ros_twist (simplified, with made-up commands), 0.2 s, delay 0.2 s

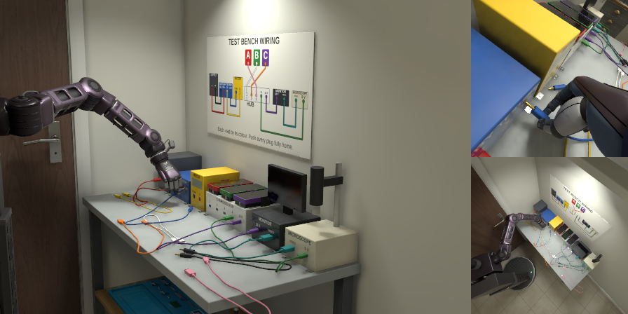R 312 -621 48, 25 -19 -95, -90 -40 -16, 1, tips 13 29 104, 13 48 106, 6 38 53, -9 36 47, -18 35 43. Base. Camera -1514 -351 523, 95 -25 -19, -26 -97 0

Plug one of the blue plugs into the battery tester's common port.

twist: {linear: {x: 0.003, y: -0.003, z: 0.000}, angular: {x: 0.00, y: 0.00, z: -0.04}}
gripper: {position: 0.000}
thumb: {thumb_x: 0.001, thumb_y: 0.005, thumb_z: 0.000}
index: {index_x: 0.000, index_y: 0.000, index_z: 0.000}
middle: {middle_x: 0.000, middle_y: 0.000, middle_z: 0.000}
ring: {ring_x: 0.000, ring_y: 0.000, ring_z: 0.000}
little: {little_x: 0.000, little_y: 0.000, little_z: 0.000}
cmd_vel: {linear: {x: 0.000, y: 0.000}, angular: {z: 0.00}}
